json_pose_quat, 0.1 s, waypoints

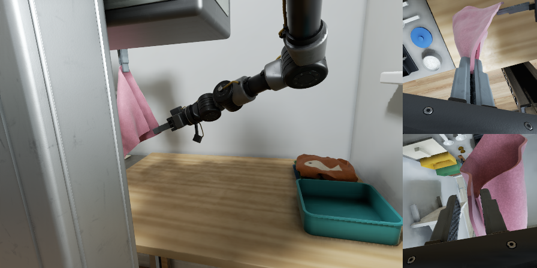R 466 147 214, 0 93 -38, -100 0 0, 27. L 432 236 431, 0 0 -100, -50 -86 0, 3. Base. Camera -274 -242 388, 93 29 -24, 28 -96 -5
{"right": {"position": [0.466, 0.147, 0.214], "rotation": [0.395, -0.585, 0.588, 0.395], "gripper": 0.027}, "left": {"position": [0.432, 0.236, 0.431], "rotation": [0.000, 0.966, -0.260, 0.001], "gripper": 0.003}, "base": [0.000, 0.000, 0.000]}

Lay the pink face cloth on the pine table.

{"right": {"position": [0.466, 0.146, 0.214]}, "left": {"position": [0.433, 0.236, 0.432], "rotation": [0.000, 0.965, -0.261, 0.001], "gripper": 0.000}}
